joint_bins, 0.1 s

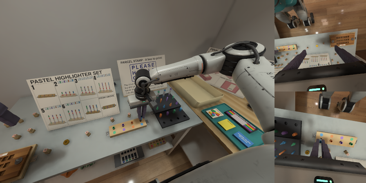R joints 99 36 -111 108 -87 73 -109, 423 -146 850, -1 0 -100, 2 100 0, 12. L joints 125 64 -96 109 -67 109 -132, 380 315 1093, 0 0 -100, 0 100 0, 128. Torso joints 336. Base. Head -19 42. Camera 149 -27 1312, 70 -24 -67, -33 -95 0

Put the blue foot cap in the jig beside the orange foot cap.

127 127 128 127 127 127 128 0 128 128 128 128 128 128 128 255 128 128 128 128 128 128
